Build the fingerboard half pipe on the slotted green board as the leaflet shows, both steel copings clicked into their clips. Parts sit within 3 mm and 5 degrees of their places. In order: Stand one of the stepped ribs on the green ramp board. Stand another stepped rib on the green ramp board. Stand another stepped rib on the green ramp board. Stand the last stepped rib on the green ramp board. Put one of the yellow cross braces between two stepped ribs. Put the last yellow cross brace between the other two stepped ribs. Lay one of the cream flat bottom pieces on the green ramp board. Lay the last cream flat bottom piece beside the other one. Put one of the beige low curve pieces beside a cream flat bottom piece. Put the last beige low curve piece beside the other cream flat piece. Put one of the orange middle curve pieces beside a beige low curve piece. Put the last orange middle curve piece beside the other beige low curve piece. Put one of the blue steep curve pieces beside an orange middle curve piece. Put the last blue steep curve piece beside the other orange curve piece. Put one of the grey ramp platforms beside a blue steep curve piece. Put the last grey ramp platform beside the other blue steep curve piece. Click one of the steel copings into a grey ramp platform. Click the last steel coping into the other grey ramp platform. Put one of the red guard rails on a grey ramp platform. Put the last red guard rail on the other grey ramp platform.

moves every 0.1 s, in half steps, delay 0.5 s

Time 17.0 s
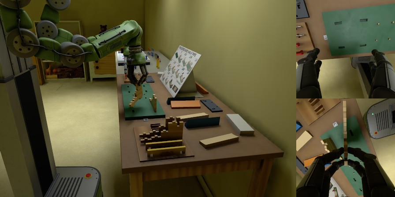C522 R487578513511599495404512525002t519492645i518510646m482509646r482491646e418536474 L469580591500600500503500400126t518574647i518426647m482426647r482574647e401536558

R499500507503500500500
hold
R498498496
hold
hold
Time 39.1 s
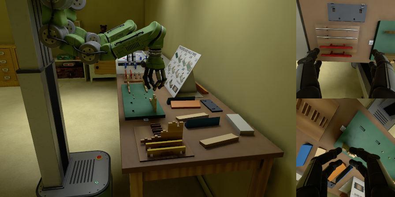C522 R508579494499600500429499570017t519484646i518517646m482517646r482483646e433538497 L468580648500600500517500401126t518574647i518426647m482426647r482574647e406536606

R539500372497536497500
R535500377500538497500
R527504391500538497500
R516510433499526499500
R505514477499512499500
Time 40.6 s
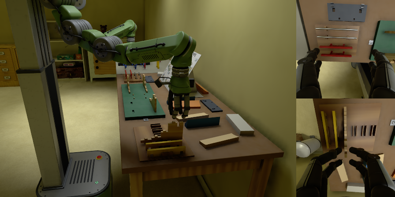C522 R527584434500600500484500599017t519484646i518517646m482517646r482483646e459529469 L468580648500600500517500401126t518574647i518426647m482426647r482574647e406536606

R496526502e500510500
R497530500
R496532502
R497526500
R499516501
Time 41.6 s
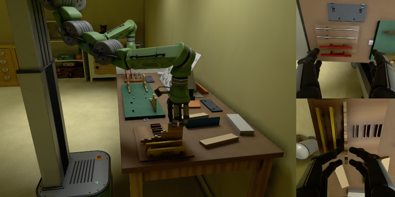C522 R527594434500600500485500599017t519484646i518517646m482517646r482483646e458533469 L468580648500600500517500401126t518574647i518426647m482426647r482574647e406537606

hold
hold
hold
R496496504
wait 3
Rt500504500i500495500m500496500r500504500
hold
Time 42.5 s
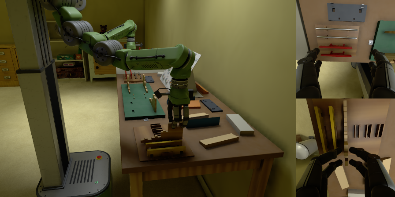C522 R527595434500600500485500599017t519484646i518517646m482517646r482483646e458533469 L468580648500600500517500401126t518574647i518426647m482426647r482574647e406537606

Rm500496500r500505500
Rt500504500i500495500m500496500r500505500
Ri500495500m500496500r500505500
Rt500504500i500495500m500496500r500505500
Rt500505498i500492497m500493497r500508497
Rt500517491i500474485m500475486r500525486
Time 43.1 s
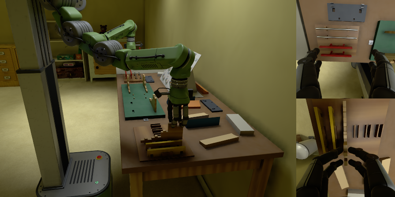C522 R527594435500600500485500599010t519487646i518513647m482514646r482486646e458533470 L468580648500600500517500401126t518574647i518426647m482426647r482574647e406537606

Rt500528482i500460470m500461472r500539471
Rt500531479i500457466m500458468r500542467
Rt500530480
Rr500541469
hold
hold
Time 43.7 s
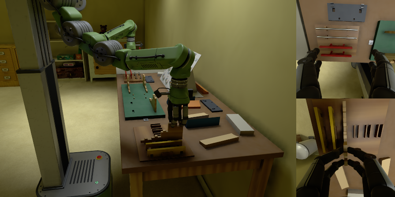C522 R527594435500600500485500599003t519491646i518510646m482510646r482491646e458533470 L468580648500600500517500401126t518574647i518426647m482426647r482574647e406537606

R499488501
R499478501
R499468501
R497458500
R494440503499500499500
R496428504496500499500
R497434503499500501500
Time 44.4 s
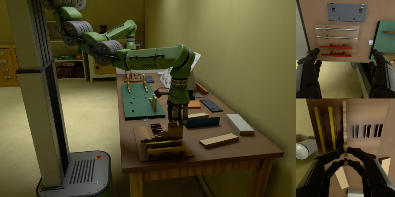C522 R527594435500600500485500599002t519491645i518509646m482510645r482492645e458533470 L468580648500600500517500401126t518574647i518426647m482426647r482574647e406537606

R500448500503500503500
R500470497504500501500
hold
hold
hold
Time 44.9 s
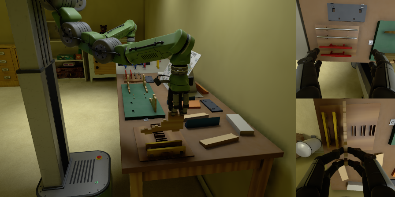C522 R527581435501600498485502599002t519491645i518509646m482510645r482492645e458530470 L468580648500600500517500401126t518574647i518426647m482426647r482574647e406537606

hold
B496494500
B489483501
B481472501
B475462501
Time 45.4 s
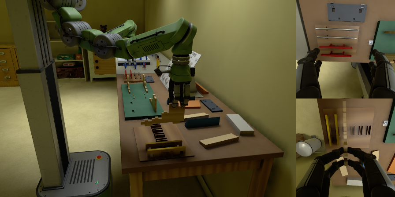C522 R527574434500600500485500599002t519491645i518509646m482510645r482492645e459526469 L468580648500600500517500401126t518574647i518426647m482426647r482574647e406537606

B470455500
B467450501
B466449501
B467451502
B470456501
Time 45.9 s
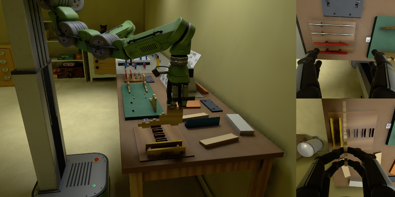C522 R523574427500600500484500599002t519491645i518509646m482510645r482492645e456526462 L464581640499600499517499401126t518574647i518426647m482426647r482574647e402537599

B476464501
B483474500
B490484500
hold
hold
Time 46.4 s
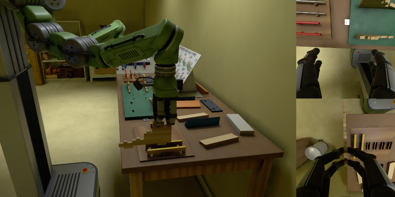C522 R510574397500600501484499599002t519491645i518509646m482510645r482492645e443526434 L449580610500600500517500401126t518574647i518426647m482426647r482574647e389537571

hold
hold
hold
hold
hold
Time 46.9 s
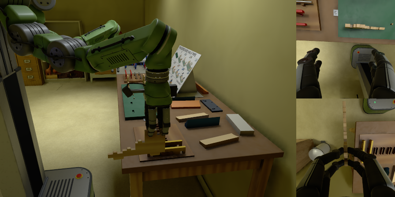C522 R505574386500600501484499599002t519491645i518509646m482510645r482492645e437526421 L444580599500600500517500402126t518574647i518426647m482426647r482574647e383537558

hold
hold
hold
R508494524500512497500
R518492552501526496500
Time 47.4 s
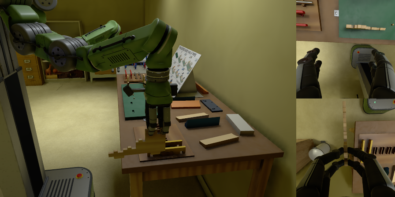C522 R505574386500600500484500599002t519491645i518509646m482510645r482492645e437526421 L444580599500600500517500401126t518574647i518426647m482426647r482574647e383537558

R519496586505534488500
R515498614509538484500
R505500630516542480500
R494500633522544476500
R481500632526546478500
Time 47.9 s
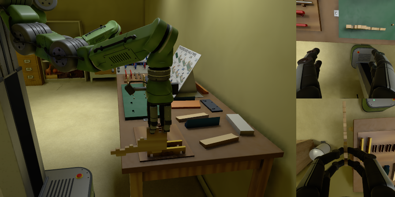C522 R506574388501600500487500599002t519491645i518509646m482510645r482492645e438527421 L445580599500600500517500401126t518574647i518426647m482426647r482574647e383537558

R471500631528550482500
R460502629524556492500
R450504628519560503500
R440506624512564514500
R434508622508566521500i500457466m500459470r500540470
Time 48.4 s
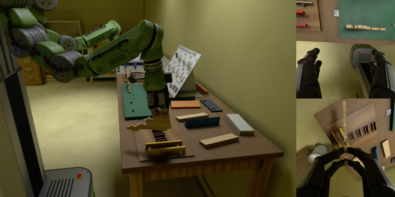C522 R510574418518598508523488597002t519491645i518509646m482510645r482492645e430539434 L445580600500600500517500401126t518574647i518426647m482426647r482574647e383537557

R431510619504564522500
R431512616501560520500
R433520617502554515500
R440528613505546510500
R455538602506530505500
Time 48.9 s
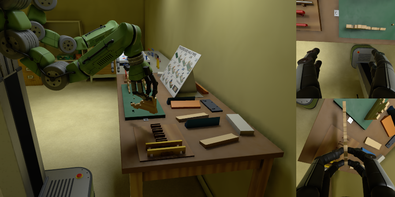C522 R497575457527596510572473564002t519491645i518509646m482510645r482492645e414551448 L444580600500600500517500401126t518574647i518426647m482426647r482574647e383537558

R471542585506516503500
R485536549504508501500
R496524516
hold
R498502496
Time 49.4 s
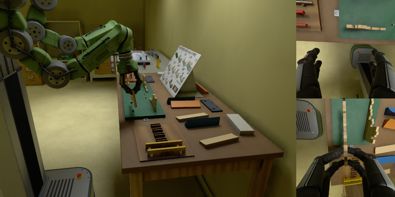C522 R481580485516599501596484523002t519491645i518509646m482509645r482491645e407553459 L444580600500600500517500401126t518574647i518426647m482426647r482574647e383537558

hold
hold
hold
hold
R500500497
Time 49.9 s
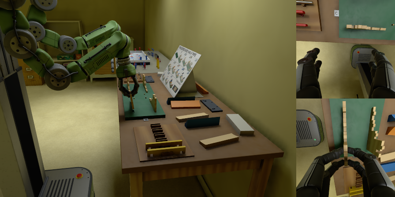C522 R477588497515599502598485515002t519491645i518509646m482509645r482491645e406556462 L445580600500600500517500401126t518574647i518426647m482426647r482574647e383537558

R500500494
hold
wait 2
R499506499501500499500
R497514497503500497500
R497516497
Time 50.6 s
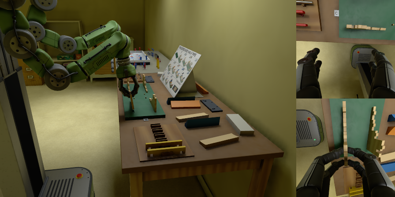C522 R477588497515599502598484515002t519491645i518509646m482509645r482491645e405557461 L444580600500600500517500401126t518574647i518426647m482426647r482574647e383537558

R500512497
R500508497
R499506499
R494502497
R491500498
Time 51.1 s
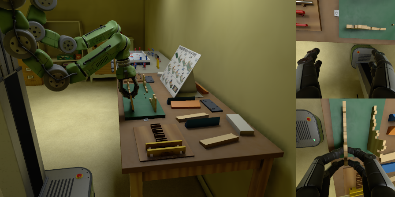C522 R477590496516599503598483515002t519491645i518509646m482509645r482491645e404557461 L444580600500600500517500401126t518574647i518426647m482426647r482574647e383537558

R491498498499500501500
R496500499499500504500
R503502500498500509500
R508504500499500513500
R517506502498500517500
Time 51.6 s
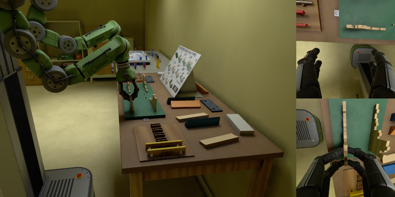C522 R477592496516599503597483515002t519491645i518509646m482509645r482491645e403558460 L444580600500600500517500401126t518574647i518426647m482426647r482574647e383537558

R520506502498500520500
R514502502498500514500
hold
hold
R497498497
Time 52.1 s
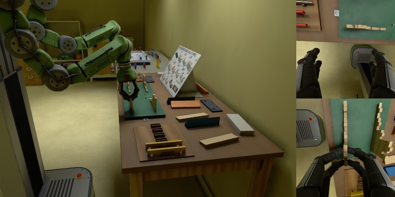C522 R478593496511599502598489515002t519491645i518509646m482509645r482491645e406557461 L444580600500600500517500401126t518574647i518426647m482426647r482574647e383537558

Rt500523486i500465477m500467480r500532480
Rt500508496i500487494m500488495r500512495
R500498497t500499500i500500501m500500501r500500501
R499496499t500499500i500501500m500501500r500499500
Rt500499500i500501500m500501500r500499500
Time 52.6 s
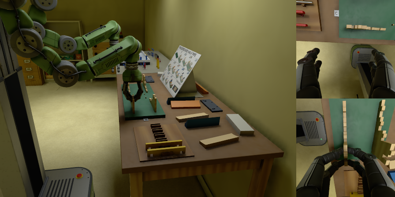C522 R480594497501600501599499515002t519491645i518509646m482509645r482491645e413554464 L445580600500600500517500401126t518574647i518426647m482426647r482574647e383537558

Rt500499499i500502499m500501499r500499499
Rt500497499i500503499m500503499r500497499
R499490499m500503499
R501478496500498500500
R508464486500492500500t500498501i500502501m500502501r500497501
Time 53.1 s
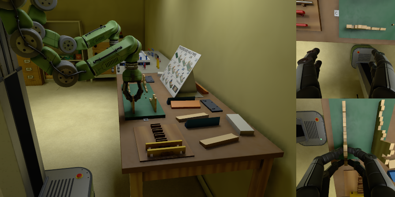C522 R480593497501600501599499515007t519489646i518511647m482511646r482489647e413554464 L445580600500600500517500401126t518574647i518426647m482426647r482574647e383537558

R519454471500482500500i500502501
R536446446500466497500t500498501m500502501
R549444420497450494500r500498500
R548448400493436493500t500499501i500501500
R541458391491428492500r500499500
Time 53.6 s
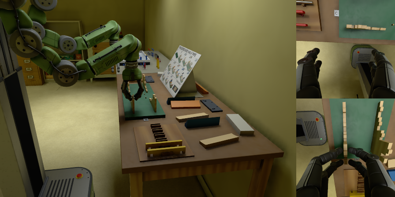C522 R481591497501600501599499516013t519486645i518514646m482515645r482486646e414553464 L444580600500600500517500401126t518574647i518426647m482426647r482574647e383537558

R529476383493426493500
R519492379493426496500
R513512376493430502500
R510528376495436506500
R512538378496442507500
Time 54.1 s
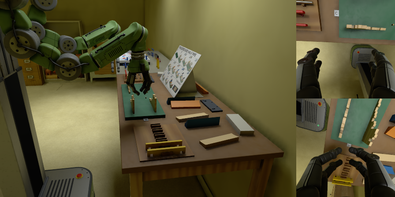C522 R491578480505600499586496550017t519484646i518516647m482517646r482483646e420545460 L445580600500600500517500401126t518574647i518426647m482426647r482574647e383537558

R516544382499448507500
R519550382500454506500
R519554387499458504500
R520558399499460501500
R519558414499462501500
